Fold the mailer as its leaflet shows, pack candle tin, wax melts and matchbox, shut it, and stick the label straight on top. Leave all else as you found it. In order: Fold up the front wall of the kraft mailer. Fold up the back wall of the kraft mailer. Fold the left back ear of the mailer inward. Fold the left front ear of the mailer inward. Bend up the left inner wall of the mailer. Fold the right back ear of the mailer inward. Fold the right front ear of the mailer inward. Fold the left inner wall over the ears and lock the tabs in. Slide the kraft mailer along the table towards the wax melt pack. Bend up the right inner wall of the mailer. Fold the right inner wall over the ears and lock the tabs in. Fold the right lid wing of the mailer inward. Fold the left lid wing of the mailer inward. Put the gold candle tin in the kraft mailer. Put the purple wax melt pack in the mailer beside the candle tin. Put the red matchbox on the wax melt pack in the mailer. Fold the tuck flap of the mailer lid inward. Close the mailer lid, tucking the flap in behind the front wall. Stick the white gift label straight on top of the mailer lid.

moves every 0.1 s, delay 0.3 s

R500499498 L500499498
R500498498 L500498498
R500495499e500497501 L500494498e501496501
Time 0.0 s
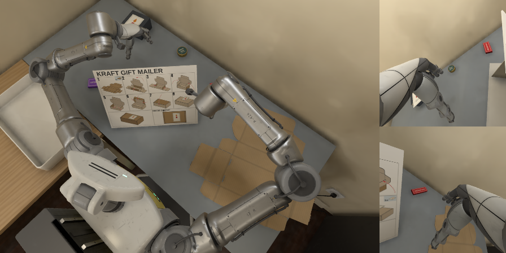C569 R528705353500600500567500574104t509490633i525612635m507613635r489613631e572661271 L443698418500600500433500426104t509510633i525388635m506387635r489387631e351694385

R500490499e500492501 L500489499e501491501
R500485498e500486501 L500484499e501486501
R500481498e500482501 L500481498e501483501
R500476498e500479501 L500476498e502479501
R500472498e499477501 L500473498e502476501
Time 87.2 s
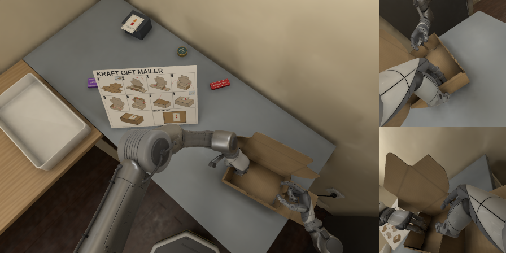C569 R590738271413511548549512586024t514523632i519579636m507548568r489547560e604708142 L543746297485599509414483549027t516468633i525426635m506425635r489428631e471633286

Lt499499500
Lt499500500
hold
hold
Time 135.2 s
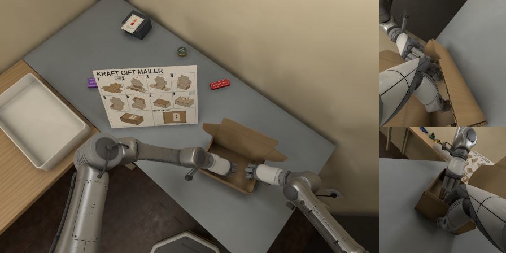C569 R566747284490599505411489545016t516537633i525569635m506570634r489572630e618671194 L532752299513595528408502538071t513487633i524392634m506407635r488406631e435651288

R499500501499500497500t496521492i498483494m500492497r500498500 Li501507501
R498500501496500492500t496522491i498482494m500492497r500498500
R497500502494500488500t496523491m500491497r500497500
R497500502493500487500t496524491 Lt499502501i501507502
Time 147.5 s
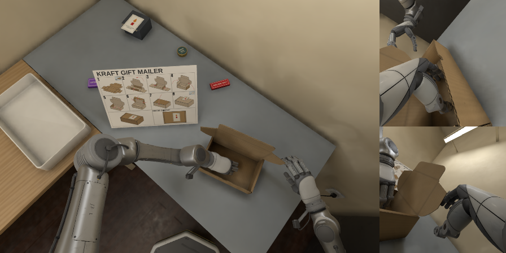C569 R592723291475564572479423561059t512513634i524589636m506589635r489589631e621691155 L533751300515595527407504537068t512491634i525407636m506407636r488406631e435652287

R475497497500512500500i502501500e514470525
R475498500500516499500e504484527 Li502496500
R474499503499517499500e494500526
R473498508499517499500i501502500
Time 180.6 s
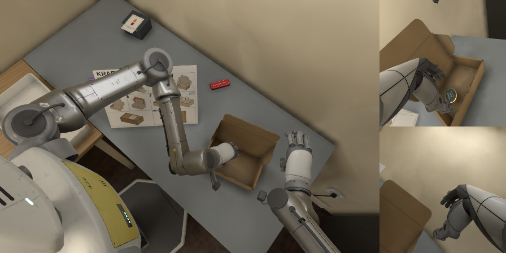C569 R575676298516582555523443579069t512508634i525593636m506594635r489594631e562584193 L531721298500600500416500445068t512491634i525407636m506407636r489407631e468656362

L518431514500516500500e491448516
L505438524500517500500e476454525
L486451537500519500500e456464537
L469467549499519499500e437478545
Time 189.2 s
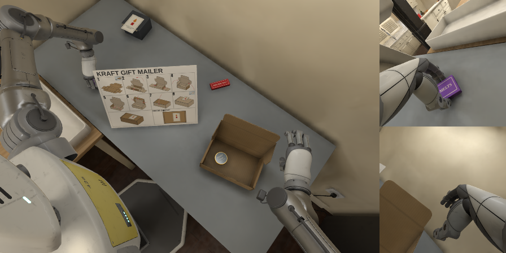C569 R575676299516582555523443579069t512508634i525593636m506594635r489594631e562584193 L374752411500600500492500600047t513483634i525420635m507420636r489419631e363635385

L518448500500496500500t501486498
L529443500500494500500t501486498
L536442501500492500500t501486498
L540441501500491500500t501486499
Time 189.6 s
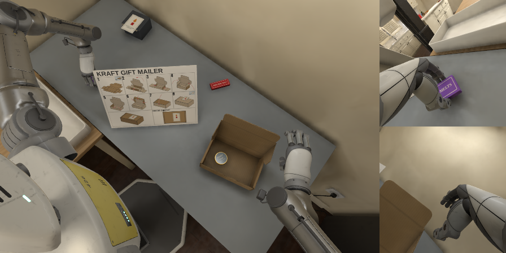C569 R575676299516582555523443579069t512508634i525593636m506594635r489594631e562584193 L375746411500600500492500600047t513483634i525420635m507420636r489419631e361627384

L541441501499490500500t501486499
L542441501499490500500t501486498
L541441501499490499500t501485498
L543442498500490499500t501485498
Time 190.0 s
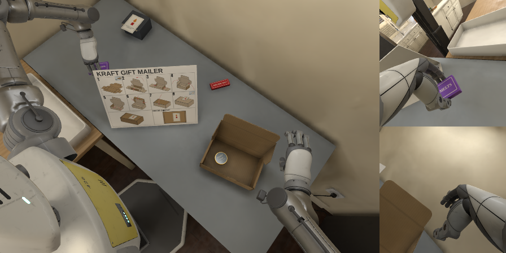C569 R575676299516582555523443579069t512508634i525593636m506594635r489594631e562584193 L389720412500600501481499598047t513483634i525420635m507420636r489419631e356613380

L545445494500490500500t501486498
L548451485500490500500t501486498
L550459475499489499500t501486498
L551469464499489499500t501486498
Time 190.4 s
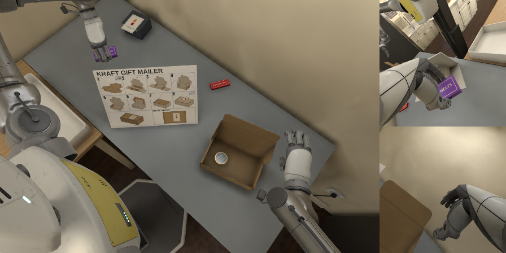C569 R575676299516582555523443579069t512508634i525593636m506594635r489594631e562584193 L406696412500600500467500594047t513483634i525420635m507420636r489420631e354606378

L551478456499490499500t501486498
L551485450500490499500t501486498
L551488449500490499500t501486498e511497505
L550490448499491499500t501486498
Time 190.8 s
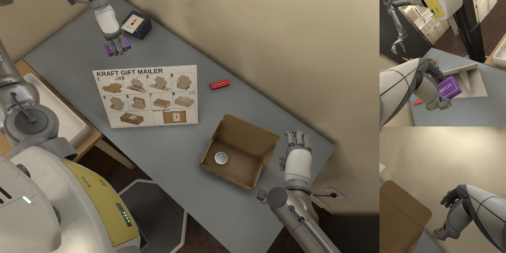C569 R575676299516582555523443579069t512508634i525593636m506594635r489594631e562584193 L427679404499600500453499588047t513483634i525420635m507420636r489420631e355602377

L550490448499491499500t501486498
L550490447500491499500t501486498
L550490448500490498500t501486498
L550490448499490498500t501486498
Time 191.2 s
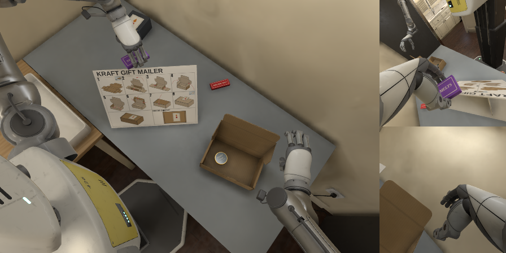C569 R575676299516582555523443579069t512508634i525593636m506594635r489594631e562584193 L448674384499600500442499581047t513483634i525420635m507420636r489420631e358601378

L550490448499490498500t501486498e542502516
L551490447500491499500t501486498e549502517
L551490447500491499500t501486498e556501515
L550493447499491498500t501486498e560503512
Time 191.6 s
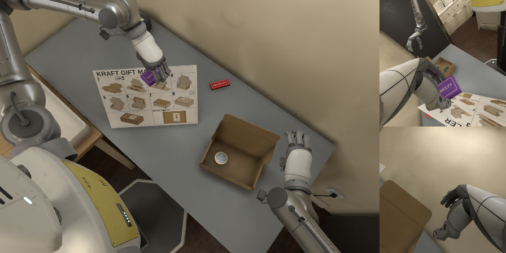C569 R575676299516582555523443579069t512508634i525593636m506594635r489594631e562584193 L469670364499600500431499572047t513483634i525420635m507420636r489420631e368602384

L550497447499490498500t501486498
L548506448500490498500t501486498
L545516451500490499500t501486498
L542527455500491499500t501486498
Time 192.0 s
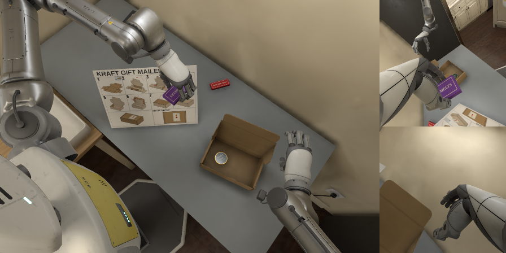C569 R575676299516582555523443579069t512508634i525593636m506594635r489594631e562584193 L490666343499600500422499562047t513483634i525420635m507420636r489420631e390602390

L538537459500491498500t501486498i499506499
L534543462500491498500t501486498
L532545463499491498500t501486498
L531546464500491499500t501486498
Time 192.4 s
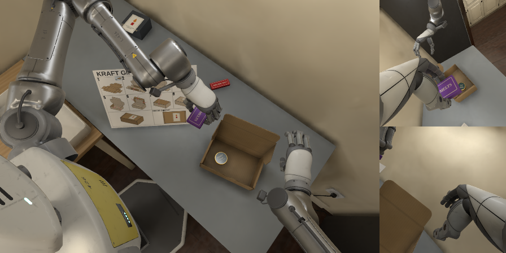C569 R575676299516582555523443579069t512508634i525593636m506594635r489594631e562584193 L509672324498600500414498551047t513483634i525420635m507420636r489420631e419610391

L531547464500492499500t501486498
L531548464500492499500t501486498e543552471
L531548464500491499500t501486498e540549467
L531547464500491499500t501486498
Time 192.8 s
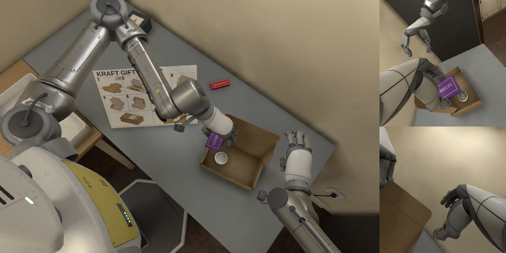C569 R575676299516582555523443579069t512508634i525593636m506594635r489594631e562584193 L523689309499600500408499539047t513483634i525420635m507420636r489420631e441630386

L531547465501492499500t501486498
L530544474501493499500t501486498
L530538489500494498500t501486498
L529530507500496498500t501486498
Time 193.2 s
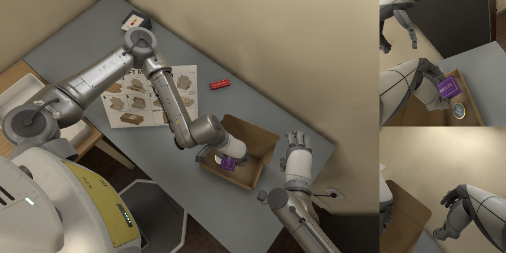C569 R575676298516582555523443579069t512508634i525593636m506594635r489594631e562584193 L537708295499600499404499527047t513483634i525420635m507420636r489420631e458649373

L526523522t501486498e503506494
L518514523t501486498e501500499
L508507514t501486498
L501502503t501486498
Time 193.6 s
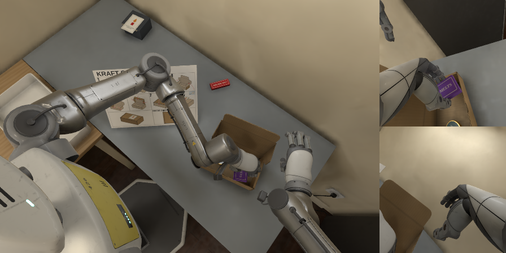C569 R575676298516582555523443579069t512508634i525593636m506594635r489594631e562584193 L548722289499600500402499519047t513483634i525420635m507420636r489420631e466662361

Lt501486498
Lt501486498
Lt501486498
Lt501486498
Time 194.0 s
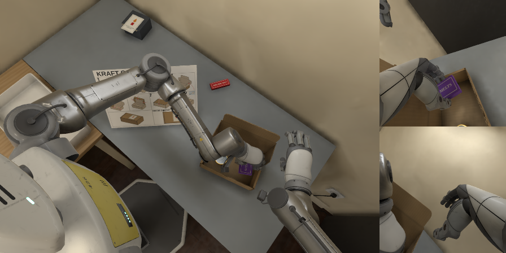C569 R575676299516582555523443579069t512508634i525593636m506594635r489594631e562584193 L555727296500600500402500518047t513483634i525420635m507420636r489420631e466662361

L497500502t501486498
Lt501486498
Lt501486498
Lt501486498
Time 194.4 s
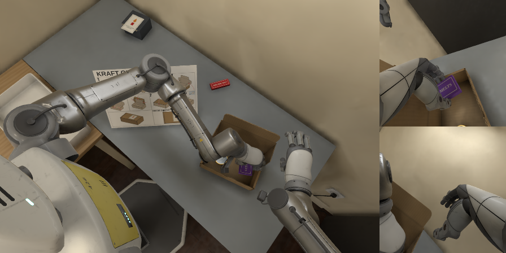C569 R575676298516582555523443579069t512508634i525593636m506594635r489594631e562584193 L555727295500600500402500518047t513483634i525420635m507420636r489420631e466662361

Lt501486498
L499500500t501486498
L498510499t501486498
L497524498t501486498
L496534499t501486498
L498535500t501486498
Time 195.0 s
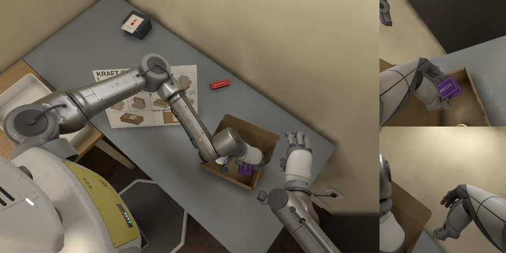C569 R575676298516582555523443579069t512508634i525593636m506594635r489594631e562584193 L555728296500600500402500518047t513483634i525420635m507420636r489420631e466662361

L498534500t501486498e497519489
L498532500t501486498
L499525500t501486498
L498517499t501486498
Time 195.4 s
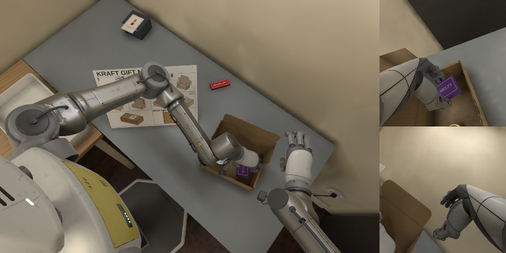C569 R575676298516582555523443579069t512508634i525593636m506594635r489594631e562584193 L554738295500600500402500518047t513483634i525420635m507420636r489420631e464671358

L498508500t501486498
Lt501486498
Lt501486498
Lt501486498
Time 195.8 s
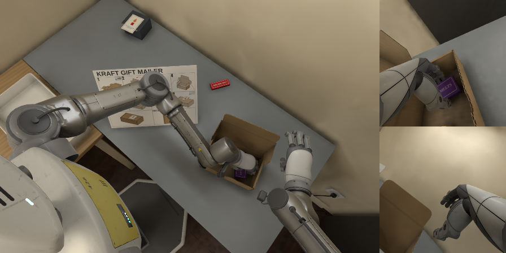C569 R575676298516582555523443579069t512508634i525593636m506594635r489594631e562584193 L554751295500600500402500519047t513483634i525420635m507420636r489420631e463677354

Lt501488498i500505499m500505499
Lt500495500i500502500m500502500r500501500
Lt500501500i500499500m500499500r500499500
hold
Li500499500m500499500r500499500
Lt500501500i500499500m500499500r500499500
Lt500502500i500498500m500497500r500497500
Lt499505500i500493500m500492500r500493500
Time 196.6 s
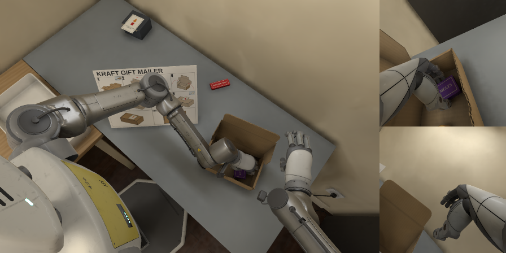C569 R575676298516582555523443579069t512508634i525593636m506594635r489594631e562584193 L554752295500600500402500518051t513485634i525418636m507418636r489418631e462678354

Lt499504500i500493500m500490500r500493500
Lt500501500m500491500r500495500
Lm500494500
Lt500498500
hold
L499498500
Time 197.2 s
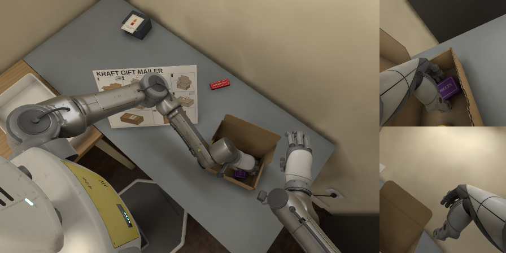C569 R575676298516582555523443579069t512508634i525593636m506594635r489594631e562584193 L554752295500600500402500518063t512489634i525411636m507410635r489411631e462678354

L499495500m500500499
L499481500m500503500
L499464500m500503500
L498451500m500503500e509468515
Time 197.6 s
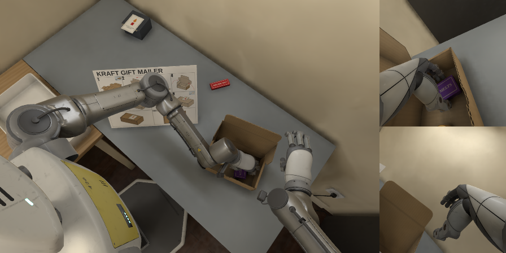C569 R575676298516582555523443579069t512508634i525593636m506594635r489594631e562584193 L554751295500600500402500518062t512488634i525411636m507407635r488411631e462677354

L497446498
L488452487m500501500
L476461473t500499500i500501500r500501500
L473459478t500498500
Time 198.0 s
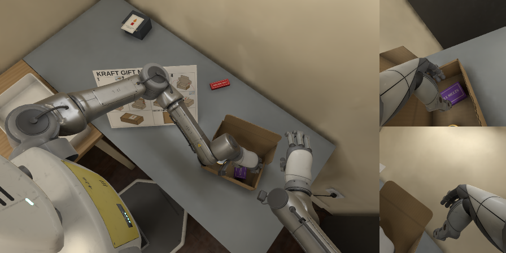C569 R575676298516582555523443579069t512508634i525593636m506594635r489594631e562584193 L554736295501600500402501518061t512488634i525411636m506410635r489410631e464670358

L477449494t500493500i500504500m500502500e501469515
L483440512t500500499i500501500m500500501e498456522
L487436522t500501500m500501500e493449526
L489435527e489449525
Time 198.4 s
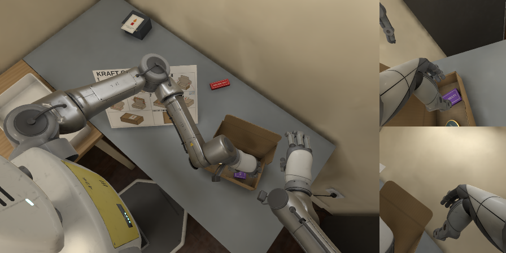C569 R575676298516582555523443579069t512508634i525593636m506594635r489594631e562584193 L547721288501600500402501518059t512487634i525412636m506411635r489411631e465663361

L490435529500499501500
L492440536500493501500
L495447545500486501500
L498461553500478501500
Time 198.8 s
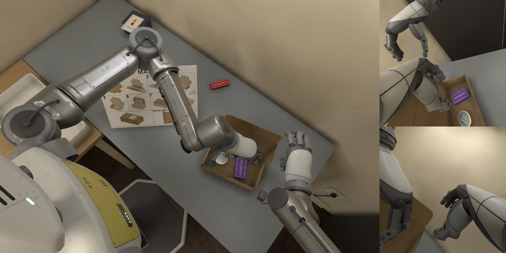C569 R575676299516582555523443579069t512508634i525593636m506594635r489594631e562584193 L541693296501600500402501518057t513486634i525413636m506412635r489411631e462644371

L501475558500472500500
L504488559500468500500e486489509
L505495558500467500500
L506498557501467500500
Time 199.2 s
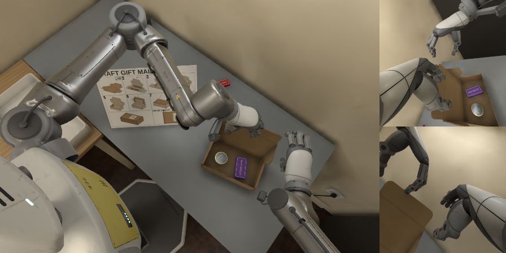C569 R575676298516582555523443579069t512508634i525593636m506594635r489594631e562584193 L540675312500600500400500501057t513486634i525413636m506412635r489411631e454628379

L506500556501467500500
L505502556501467500500
L504505556501467500500
L503512555501468500500e506505498
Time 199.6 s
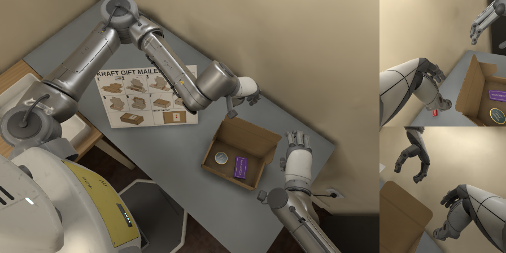C569 R575676299516582555523443579069t512508634i525593636m506594635r489594631e562584193 L542672338500600500412500452057t513486634i525413636m506412635r489411631e449626382

L502519553501469500500e507510496
L499526548501471500500e506516496
L497533543501475500500e505520496
L495539538501478500500e504523496
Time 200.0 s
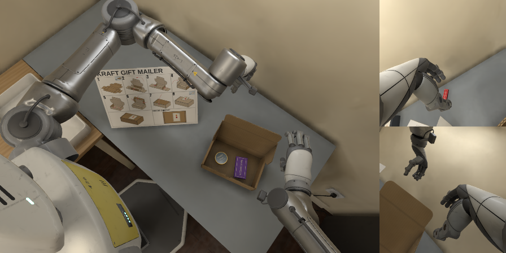C569 R575676299516582555523443579069t512508634i525593636m506594635r489594631e562584193 L544675361500600500442500418057t513486634i525413636m506412635r489411631e449627382

L494541534501481500500e505523495
L493543531501482500500e505525494
L492544530501483499500e504526494
L492544529500483499500e506527492
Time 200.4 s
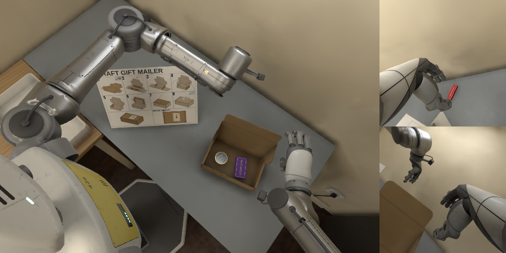C569 R575676299516582555523443579069t512508634i525593636m506594635r489594631e562584193 L543689378500600499473499404057t513486634i525413636m506412635r489411631e450633381

L492544530500483499500e508527490
L493543530501484500500e509525488
L493544529501484500500e512526485
L493543528501484500500e514526482
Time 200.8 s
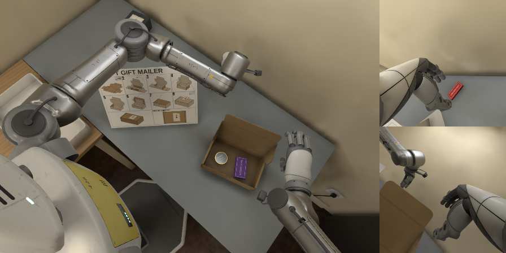C569 R575676299516582555523443579069t512508634i525593636m506594635r489594631e562584193 L541705388500600499494499400057t513486634i525413636m506412635r489411631e451643379

L493543527501484499500e516525480
L494541520501488499500e516523479
L496535511501493499500
L497522504
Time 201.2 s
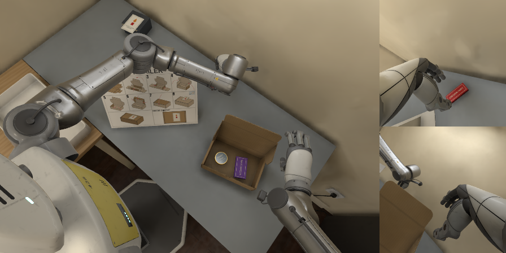C569 R575676299516582555523443579069t512508634i525593636m506594635r489594631e562583193 L538725402499600499520500402057t513486634i525413636m506412635r489411631e455653374

L498510501
hold
hold
hold
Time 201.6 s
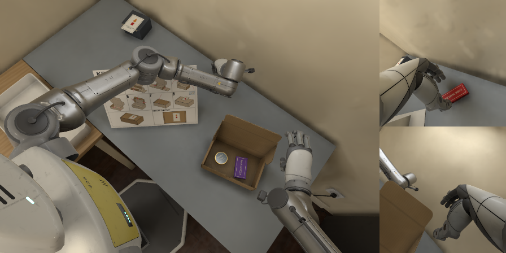C569 R575676299516582555523443579069t512508634i525593636m506594635r489594631e562583193 L537737406500600500529500404057t513486634i525413636m506412635r489411631e459661368

hold
L498499499
L498498499
L498498499
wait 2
L501511500
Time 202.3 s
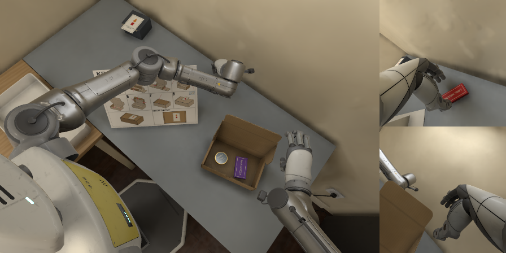C569 R575676299516582555523443579069t512508634i525593636m506594635r489594631e562584193 L537738406500600500529500404057t513486634i525413636m506412635r489411631e459661368

L502523500500501500500
L502527499
L500523500
L499520499
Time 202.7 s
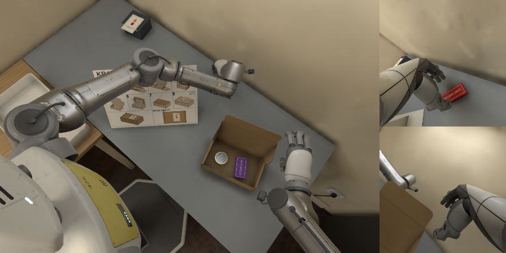C569 R575676299516582555523443579069t512508634i525593636m506594635r489594631e562584193 L538740407500600500529500404057t513486634i525413636m506412635r489411631e460662367

L498517499
L498511499
hold
L497499500
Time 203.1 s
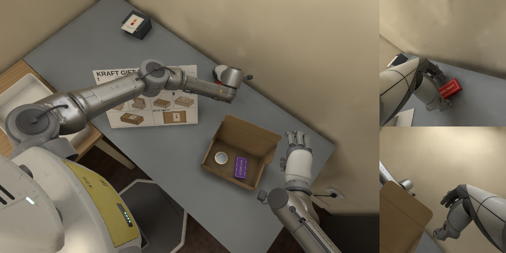C569 R575676299516582555523443579069t512508634i525593636m506594635r489594631e562583193 L539750407500600500528500404057t513486634i525413636m506412635r489411631e464668360

Lt500498500i500502500m500502500r500502500
Lt501495500i500505500m500505500r500505500
Lr500505500
Lt501495500i500505500m500505500r500505500
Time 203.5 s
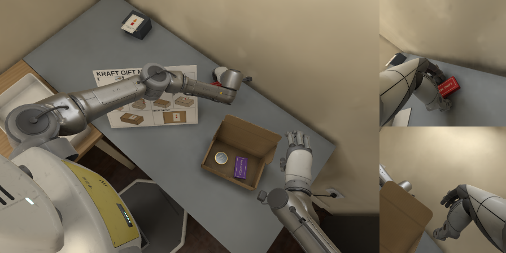C569 R575676298516582555523443579069t512508634i525593636m506594635r489594631e562584193 L539752407500600500528500404057t513486634i525413636m506412635r489411631e465670357

Lt501496500i500505500m500505500r500505500
Lt501496500i500505500m500505500r500505500
Lt501496500i500505500m500505500r500505500
Lt501496500i500505500m500505500r500505500
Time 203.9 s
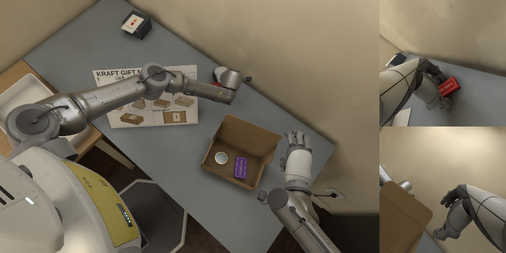C569 R575676299516582555523443579069t512508634i525593636m506594635r489594631e562584193 L539752407500600500528500404046t513481634i525419636m506418635r489417632e464670358

Lt501496500i500505500m500505500r500505500
Lt501496500i500505500m500505500r500506500
Lt500500499i500503500m500502500r500506500
Lt500495499i500502499r500505500
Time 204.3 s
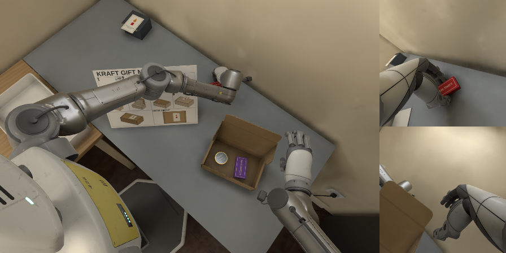C569 R575676299516582555523443579069t512508634i525593636m506594635r489594631e562584193 L539752407500600500528500404035t514476634i525425636m506425635r489424632e464670358

Lt501489498i500504499m500501499r500502499
Lt501484497i499506498m500502499r500502499
Lt501485497
Lt501486497i499507498m500504499r500502499
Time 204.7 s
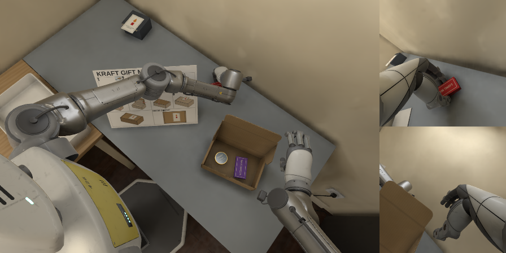C569 R575676299516582555523443579069t512508634i525593636m506594635r489594631e562584193 L539752407500600500528500404033t514477634i525428635m506427635r489429632e464670358

Lt501486497
Lt501487497
Lt501486497
Lt501486497r500501500
Lt501487497
Lt501487497
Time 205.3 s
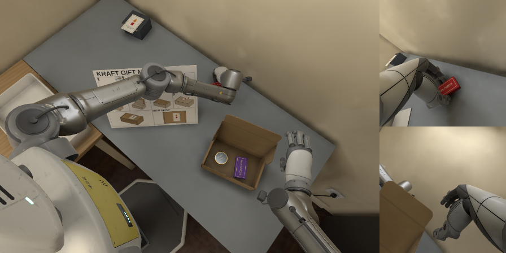C569 R575676299516582555523443579069t512508634i525593636m506594635r489594631e562584193 L539752407500600500528500404031t514475634i525427635m506427635r488427631e464670357

L497498499t501487498r500502499
Lt501487498
Lt501487498
Lt501486497
Lt501486497r500501500
R502500486 L498490499t500487497
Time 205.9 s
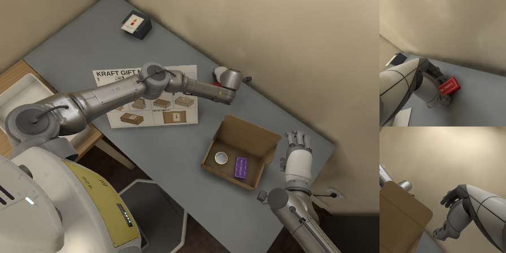C569 R575676299516582555523443579069t512508634i525593636m506594635r489594631e562584193 L539752407500600500528500404031t514475634i525427635m506427635r488427631e464670358

R508502460 L498474499t500487497e497485514
R512503438e487522427 L502458495500501500500t500487497e495476520
R513503429e478530416 L508447487500503500500t500487497
R513503430e470532417 L515441480499506500500t500487497r500502499
R511503432 L521438477499507500500t500487497
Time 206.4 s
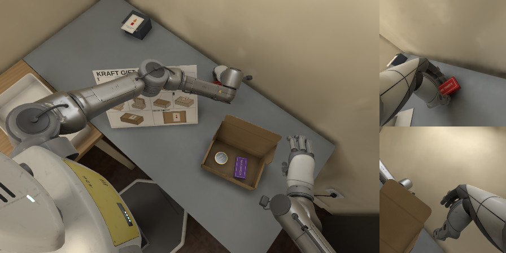C569 R577677292516582555523443579069t512508634i525594636m506594635r489594631e561585185 L539748407500600500528500404031t514475634i525427635m506427635r488427631e463667361

R507502434 L523439475499507501500t500487497
R503500436 L524439474499508501500t500487497r500501500
R499499437 L523438474500508500500t500487497e517467495
R495498437 L523437474500508500500t500487497e518466492
